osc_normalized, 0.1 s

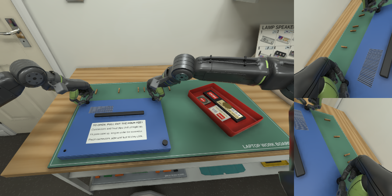R 500 -93 826, 0 0 -100, 85 53 0, 0, tips 18 35 106, 19 54 108, 6 43 74, -10 41 66, -21 39 60. L 513 211 827, 0 0 -100, -79 62 0, 0, tips 18 -35 106, 19 -54 108, 7 -44 74, -10 -41 66, -22 -39 59. Base. Head -7 43. Camera 104 -10 1204, 72 -9 -68, -12 -99 0

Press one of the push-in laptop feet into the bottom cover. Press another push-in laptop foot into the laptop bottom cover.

[0.000, -0.002, -0.022, 0.000, 0.000, 0.000, 1.00, 0.000, 0.006, 0.000, 0.000, 0.000, 0.000, 0.000, 0.000, 0.000, 0.000, 0.000, 0.000, 0.000, 0.000, 0.000, -0.009, 0.004, -0.047, 0.000, 0.000, 0.000, 1.00, 0.001, -0.007, 0.001, 0.000, 0.000, 0.000, 0.000, 0.000, 0.000, 0.000, 0.000, 0.000, 0.000, 0.000, 0.000, 0.000, 0.000, 0.000, 0.000, 0.000]
